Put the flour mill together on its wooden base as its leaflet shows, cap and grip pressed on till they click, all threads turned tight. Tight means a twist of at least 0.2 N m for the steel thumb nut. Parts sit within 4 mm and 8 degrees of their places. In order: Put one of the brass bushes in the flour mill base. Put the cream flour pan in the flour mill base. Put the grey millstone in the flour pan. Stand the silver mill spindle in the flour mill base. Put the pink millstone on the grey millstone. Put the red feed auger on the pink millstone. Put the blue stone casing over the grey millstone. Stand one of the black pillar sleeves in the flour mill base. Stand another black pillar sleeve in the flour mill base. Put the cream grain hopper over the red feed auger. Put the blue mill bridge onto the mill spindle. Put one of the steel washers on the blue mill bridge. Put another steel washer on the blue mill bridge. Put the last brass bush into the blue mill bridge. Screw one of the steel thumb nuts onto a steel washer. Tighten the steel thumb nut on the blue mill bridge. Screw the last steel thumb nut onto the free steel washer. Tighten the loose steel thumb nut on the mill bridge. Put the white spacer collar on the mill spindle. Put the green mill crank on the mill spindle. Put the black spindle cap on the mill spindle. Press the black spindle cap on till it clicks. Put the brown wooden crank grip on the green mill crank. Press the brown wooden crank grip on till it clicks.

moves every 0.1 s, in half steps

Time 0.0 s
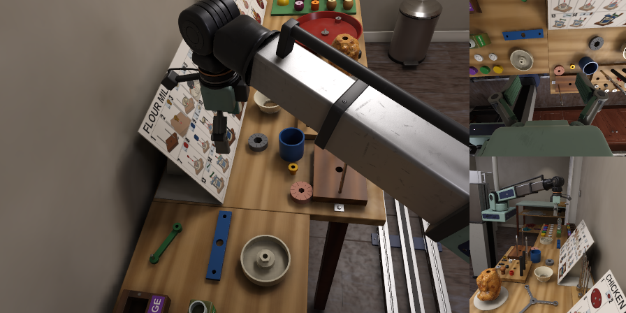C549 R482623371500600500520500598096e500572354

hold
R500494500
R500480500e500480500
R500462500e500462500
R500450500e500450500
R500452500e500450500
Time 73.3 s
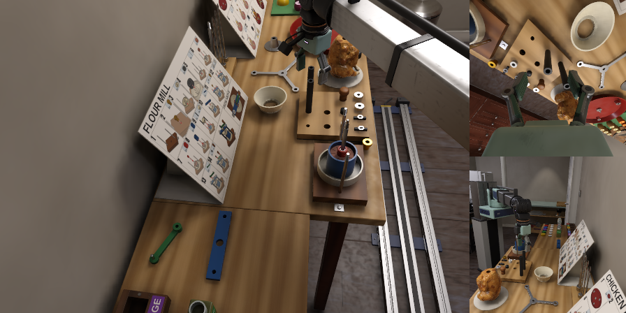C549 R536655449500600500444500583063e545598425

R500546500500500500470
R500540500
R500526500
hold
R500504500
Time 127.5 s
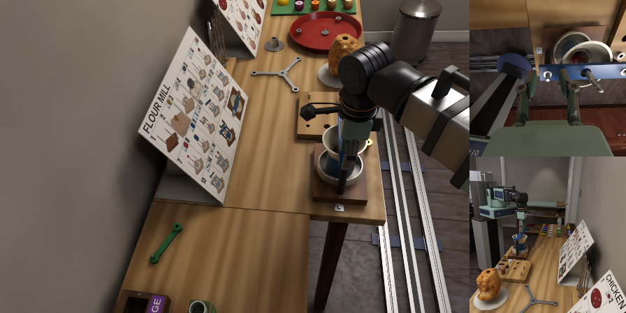C549 R543652373500600500518500598042e556596352

R500484500500498500500
R499458502500494500500
R504426507500484500500
R514402518500472500500
R523400531500460500500
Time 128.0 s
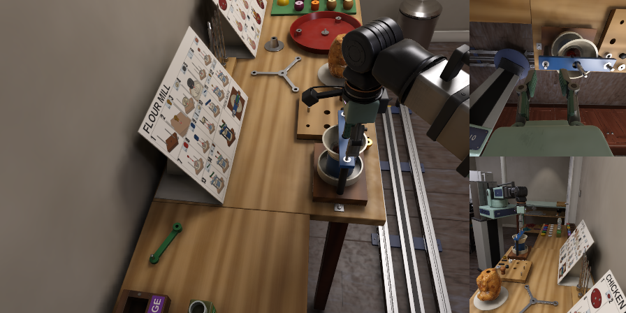C549 R545640375500600500508500600042e557587353

R530414543500454500500
R534440551500452500500
R539462556500452500500
R540482559500450500500
R541498561501450498500
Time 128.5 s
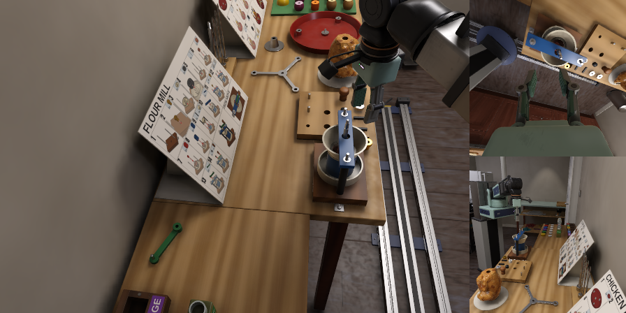C549 R552629386500600500472500596042e562577362

R541512561501450498500
R541524561501452498500
R541538561500452500500
R541550561502452501500
R541564561502452501500
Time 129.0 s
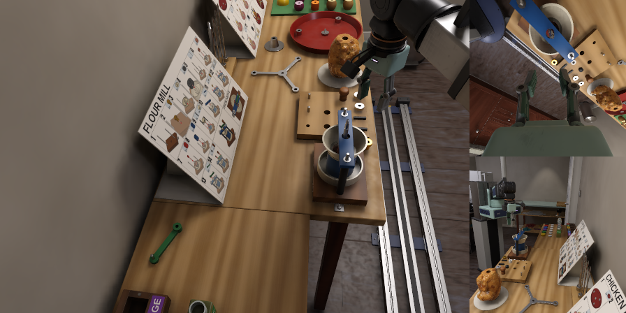C549 R561636399500600500440500580042e569581374

R540578559502452501500
R537596556500452500500
R535612553500452500500
R529624545500456500500
R525632536502462499500
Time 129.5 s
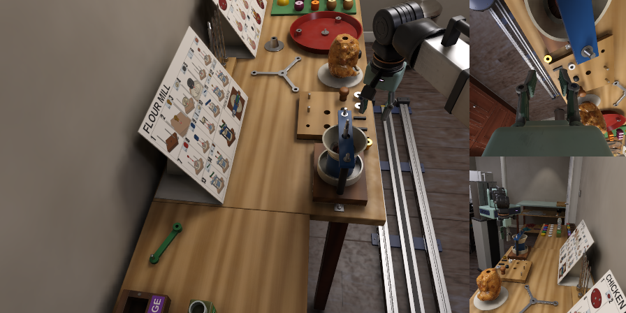C549 R568655409500600500418500558042e575598385

R516630525502470499500
R510622515502476499500
R506594508500484500500
R503556503
hold
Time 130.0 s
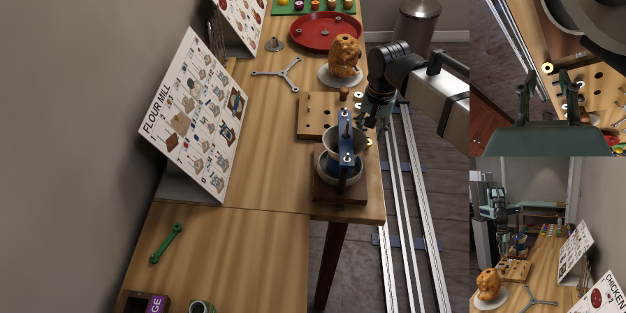C549 R570679413500600500410500543042e577618389

hold
hold
R500514500
R500530500
R500540500
R500538500
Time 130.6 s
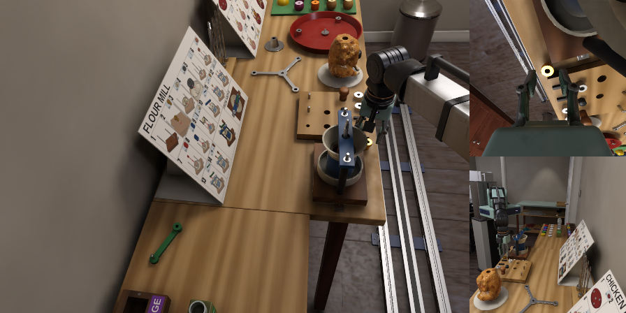C549 R570683413500600500410500543042e577622389

R500526500
hold
hold
hold
hold
R500500500500500500475
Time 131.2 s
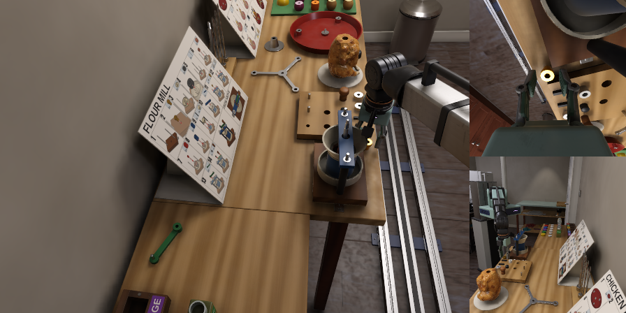C549 R570686413500600500410500543042e577624389

hold
hold
hold
hold
hold
R500486500500500500490
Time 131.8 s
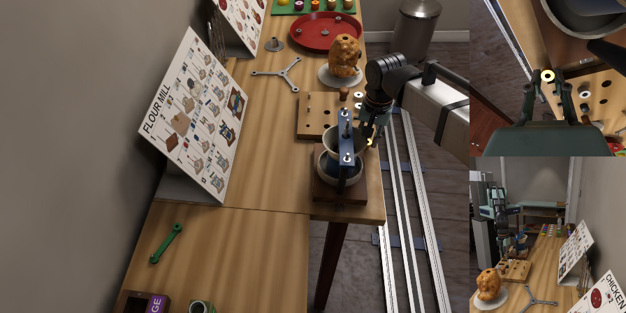C549 R570686413500600500410500543025e577624389

R500464500
R499432498
R495402495
R491380489
R482370483
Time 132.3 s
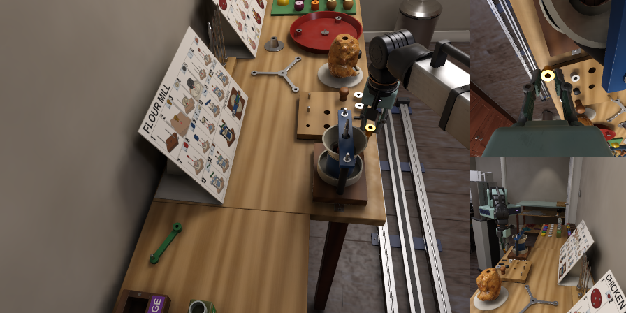C549 R569669412500600500410500543024e576612388

R472368474
R462372465
R452378456
R444386447
R434396438
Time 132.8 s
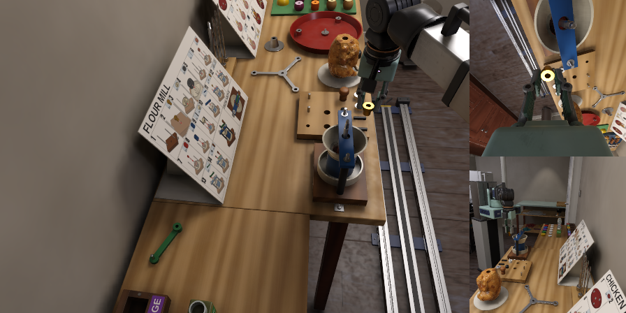C549 R560642404500600501410500543024e570589381

R428408431
R428432431
R436464439
R453490458
R475502479
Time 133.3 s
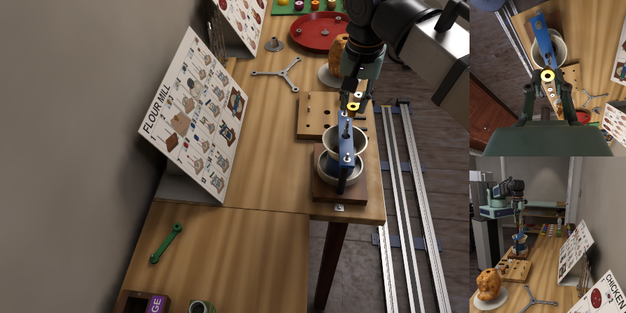C549 R547632391500600500410500543024e558579369

hold
hold
hold
R500520500
R501536498
R501548498
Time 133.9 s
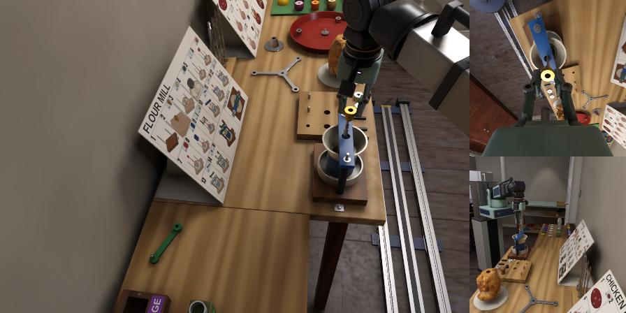C549 R547635391500600500410500543024e558581368

R500542500
R500532500
R500526500
R500528500
R500536500
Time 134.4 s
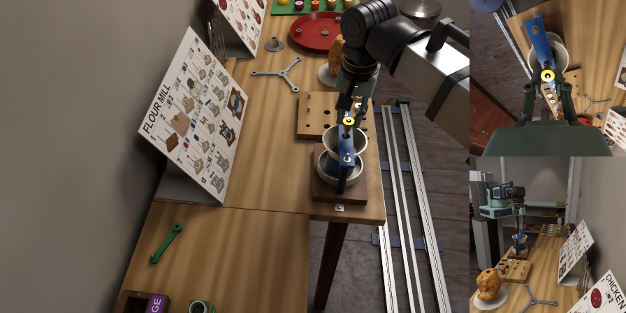C549 R547642391500600500410500543024e558587368

R500536500
R500530500
R500520500
R501518498
hold
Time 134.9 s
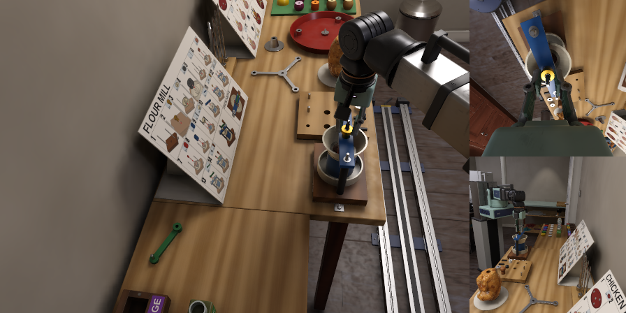C549 R547648391500600500410500543023e558592368

hold
hold
R500502500500500500510
hold
hold
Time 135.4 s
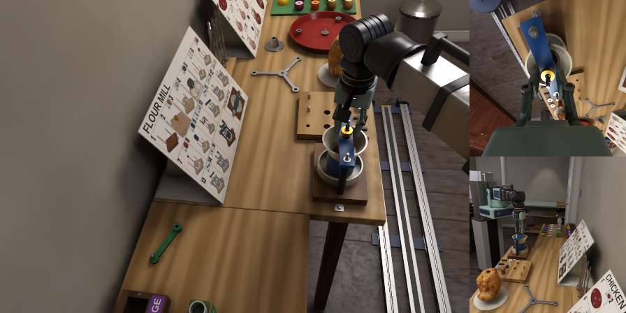C549 R547649390500600500410500543034e558593368

hold
R500498500
R500490500
R500482500
R500484500
hold
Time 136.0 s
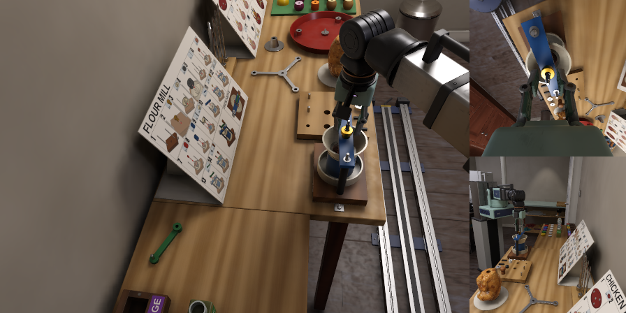C549 R547647390500600500410500543034e558591368

R500498500
hold
hold
R500500500500500500480
hold
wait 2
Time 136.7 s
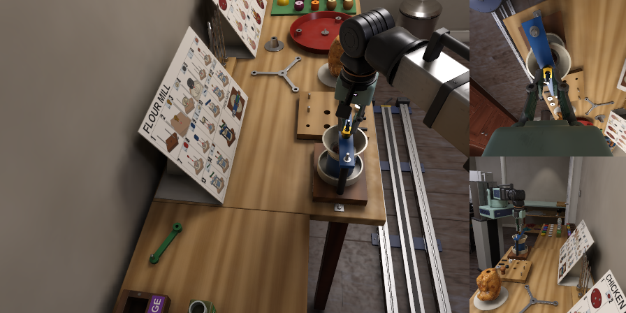C549 R547646390500600500410500543016e558591368

hold
hold
R500504500
R500512500
R500518500
R500522500
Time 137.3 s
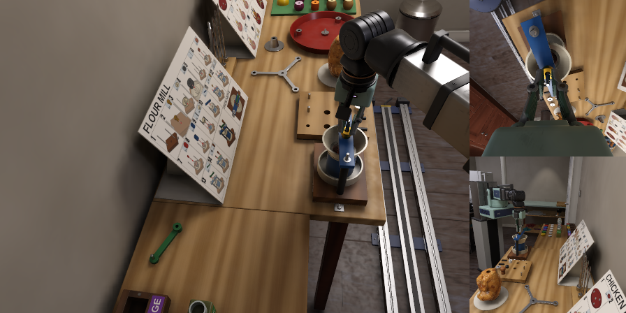C549 R547648391500600500410500543014e558592368

R500526500
R500528500
R498530499
R498530499
R498530499
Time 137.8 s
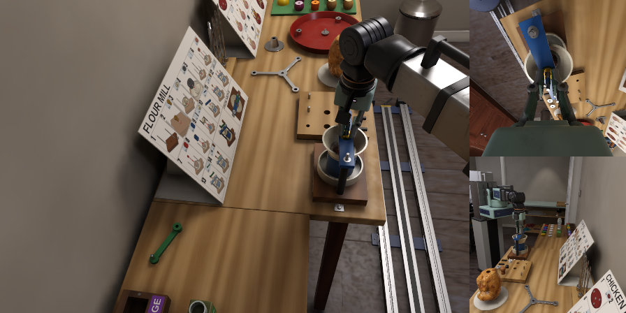C549 R547650391500600501410499543014e558594368

hold
R498522499498500499497
R498508499498500499508
R498502499
hold
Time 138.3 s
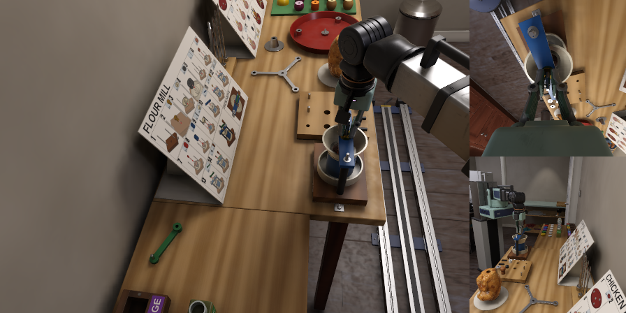C549 R547650391500600500410500543012e558594368

hold
R500502500
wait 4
R500478500500500500528
R501454502
R506432516500502500500
R517430536500506500500
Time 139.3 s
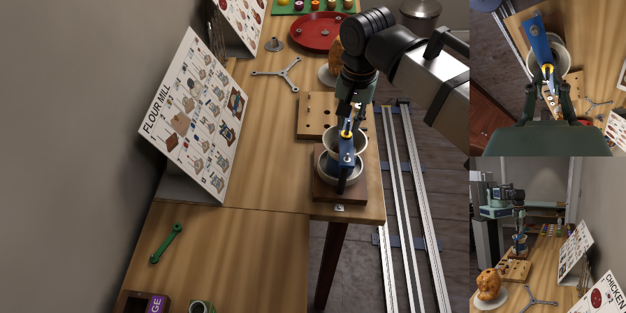C549 R547646391500600500410500543020e558589368

R531456569500510500500
R543490593500514500500
R549520609500514500500
R551538611500514500500
R551546609500512500500
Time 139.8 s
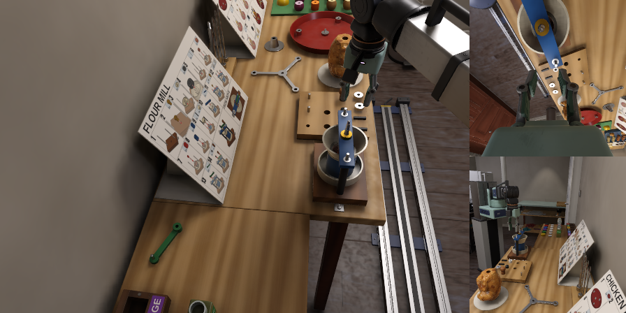C549 R555641409500600500414500551040e564587386

R550552607500512500500
R550556605500512500500
R549562602501512498500
R546570598501512498500
R543578593502512499500
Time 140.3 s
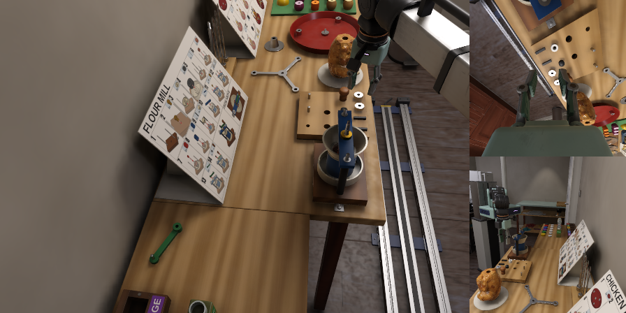C549 R565652430500600500418500558040e572597408

R540588583502510501500
R534594573502510501500
R523592552500508500500
R514582533500506500500
R506554514500504500500
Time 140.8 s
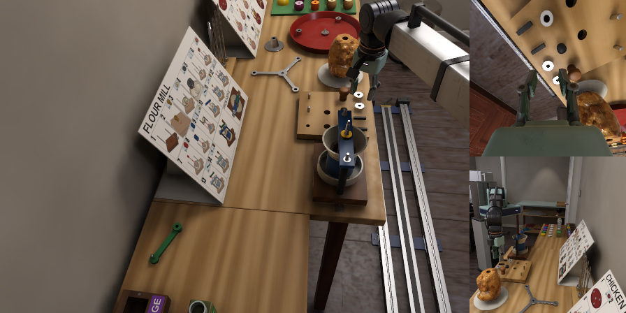C549 R572671445500600500423500564040e578613422

R503526505
hold
hold
R500500500
R500502500
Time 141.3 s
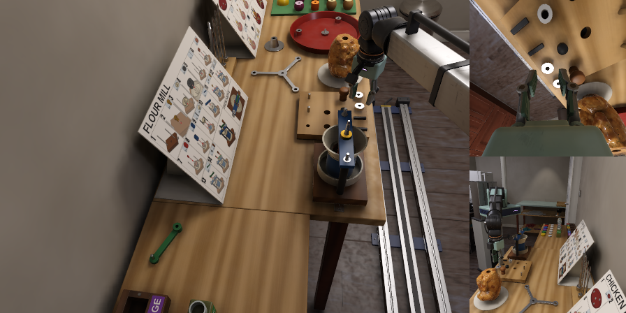C549 R573676446500600500424500565040e578616422

R500518500
R500534500
R500546500
R499544502
R500530500
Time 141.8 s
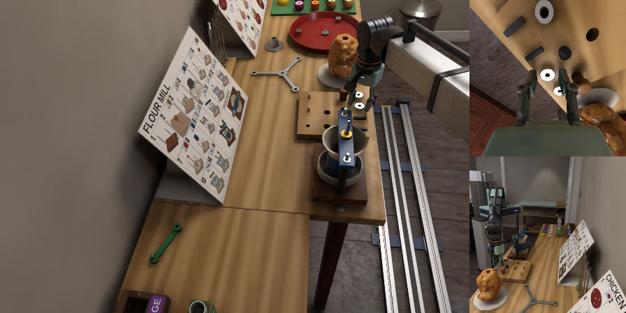C549 R573683446500600500424500565040e578622422

hold
hold
hold
R500500500500500500477
hold
hold
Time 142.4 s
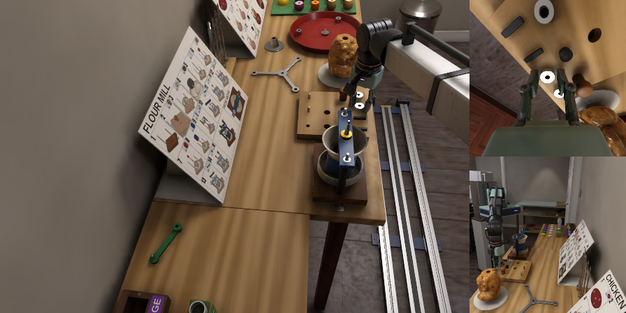C549 R573684446500600500424500565025e578624422

hold
R500498500
R499478498
R494454490500500500490
R483426472
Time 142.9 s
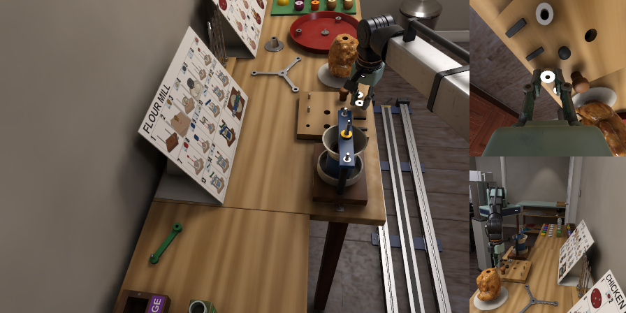C549 R572680446500600500424500565024e578621422

R471410453
R462404436
R458404426
R455406423
R453408423
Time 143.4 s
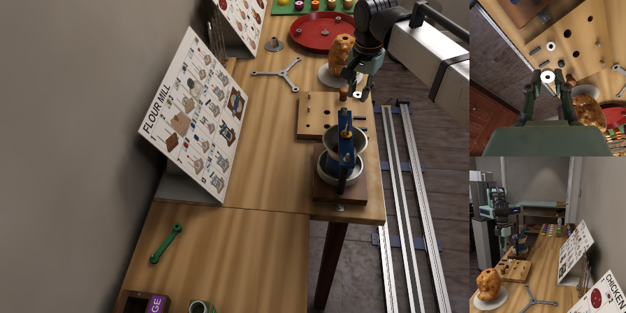C549 R564660432500600500424500565024e572604409

R451410420
R452414418
R450418416
R450426418
R455444428
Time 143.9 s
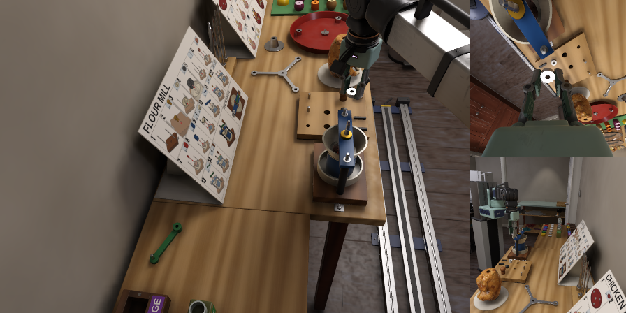C549 R554643416500600500424500565024e563588393

R464468441
R479486463
hold
hold
hold
